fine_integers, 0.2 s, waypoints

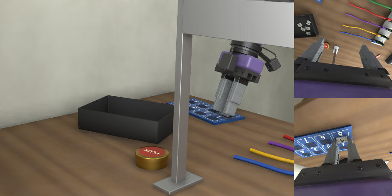R 407 -127 825, 37 -9 -93, 29 96 2, 25. L 546 17 1072, 0 0 -100, 0 100 0, 94. Camera 1216 342 1093, -73 -63 -26, -66 75 2
40719,-12704,82526,4097,27236,-463,2496,54639,1716,107207,-4,31402,-5,9400

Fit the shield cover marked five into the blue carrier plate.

40779,-12704,82281,4105,27333,-333,0,54621,1732,107221,-6,31403,-6,9400
